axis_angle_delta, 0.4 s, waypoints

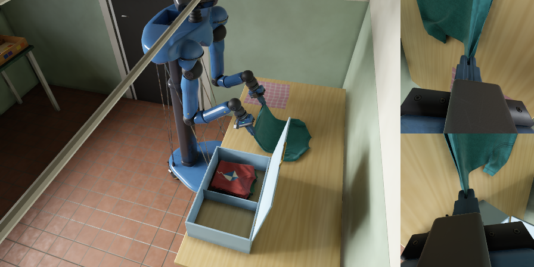R 431 -202 146, 52 0 -85, 85 0 52, 3. L 431 87 147, 52 0 -85, -85 -1 -52, 3. Base. Camera 683 -1527 1469, -29 65 -70, 93 35 -7

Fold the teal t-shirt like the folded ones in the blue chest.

right position: -5.2 0.1 -4.8; rotation: -0.06 1.00 0.00 3.1; gripper: 0.1
left position: -5.2 0.0 -4.8; rotation: 0.09 1.00 0.02 3.1; gripper: 0.1
base: 0.0 0.0 0.0
